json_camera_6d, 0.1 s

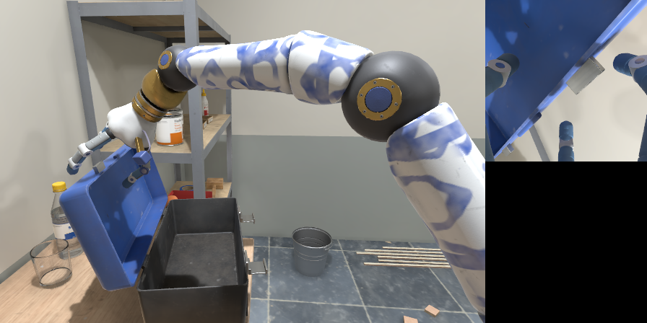R -277 5 581, -69 64 34, -73 -61 -32, 104, tips 0 -60 147, 52 30 147, -52 30 147. Camera 1385, 0 -96 -30
{"arm": {"position": [-0.277, 0.005, 0.581], "rotation": [-0.004, 0.468, -0.884, -0.726, -0.609, -0.320], "gripper": 0.104, "thumb": [0.000, -0.060, 0.147], "index": [0.052, 0.030, 0.147], "middle": [-0.052, 0.030, 0.147]}}

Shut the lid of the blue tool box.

{"arm": {"position": [-0.289, 0.009, 0.580], "rotation": [-0.005, 0.468, -0.884, -0.725, -0.610, -0.319], "gripper": 0.104, "thumb": [0.000, -0.060, 0.147], "index": [0.052, 0.030, 0.147], "middle": [-0.052, 0.030, 0.147]}}
